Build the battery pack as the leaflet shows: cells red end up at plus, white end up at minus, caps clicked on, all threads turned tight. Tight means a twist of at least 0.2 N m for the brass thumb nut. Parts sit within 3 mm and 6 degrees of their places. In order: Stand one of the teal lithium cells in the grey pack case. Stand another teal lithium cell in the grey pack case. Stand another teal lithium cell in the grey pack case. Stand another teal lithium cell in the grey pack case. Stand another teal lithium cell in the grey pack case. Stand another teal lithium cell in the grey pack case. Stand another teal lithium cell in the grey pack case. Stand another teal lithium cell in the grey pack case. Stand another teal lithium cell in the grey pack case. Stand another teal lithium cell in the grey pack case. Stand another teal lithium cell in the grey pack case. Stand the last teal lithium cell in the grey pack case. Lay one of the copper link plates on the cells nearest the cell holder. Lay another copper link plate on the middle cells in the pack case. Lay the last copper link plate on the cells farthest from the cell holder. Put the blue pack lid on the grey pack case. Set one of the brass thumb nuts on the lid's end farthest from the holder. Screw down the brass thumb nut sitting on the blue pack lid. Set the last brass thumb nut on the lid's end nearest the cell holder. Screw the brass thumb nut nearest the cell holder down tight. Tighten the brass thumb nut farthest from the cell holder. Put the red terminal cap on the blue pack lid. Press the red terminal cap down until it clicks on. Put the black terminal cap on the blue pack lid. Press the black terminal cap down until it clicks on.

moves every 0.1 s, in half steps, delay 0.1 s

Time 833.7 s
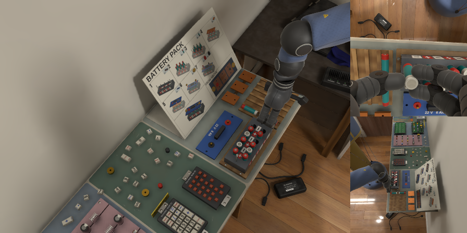C557 R562741403496600495440494420005t500485658i515513660m485511659e665615407

R464472461497526501500e480494502
R456494454497532501500
R456506454497532501500
R464516463497526501500
R478536476499514502500
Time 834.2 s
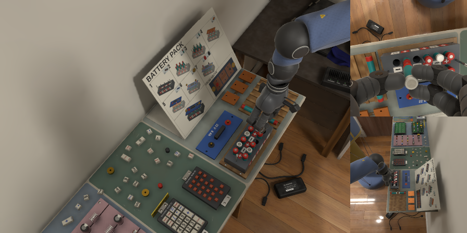C557 R552737393494600495422492438005t500485658i515513660m485511659e657616408

R492550487499506502500
R499544496e497530503
R501528498
R499510497
hold
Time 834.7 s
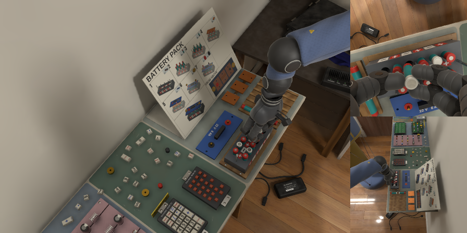C557 R550747391493600495419491442005t500485658i515513660m485511659e655622409

hold
hold
R498498493
R497498491
R496500492
R497504497
